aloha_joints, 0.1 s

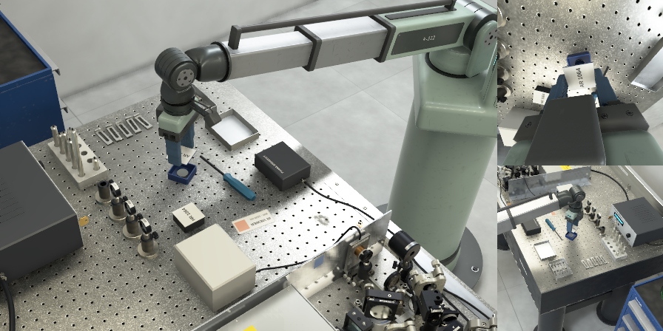R joints -43 102 206 206 0 -102 57, 700 609 974, 0 0 -100, -24 -97 0, 50. Camera 419 1680 1985, 9 -72 -69, -99 -14 2
[-0.753, 1.783, 0.206, 0.206, -0.002, -1.785, 0.996, 0.53]

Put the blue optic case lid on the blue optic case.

[-0.753, 1.773, 0.205, 0.205, -0.002, -1.775, 0.998, 0.45]
